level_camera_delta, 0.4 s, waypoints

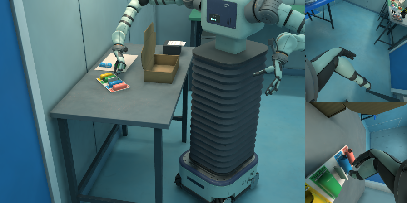R -223 801 1842, -42 88 -24, 51 1 -86, 17, tips 13 26 103, 17 55 105, 3 56 105. L 429 638 1318, -79 61 -2, -35 -42 83, 81, tips 13 10 103, 18 -89 104, 3 -89 105. Base. Camera 876, -1 47 88, 100 2 0

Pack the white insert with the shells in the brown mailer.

R496502512497500502505t500496501i501502501m500500501 L500501499500500500500 B500500500
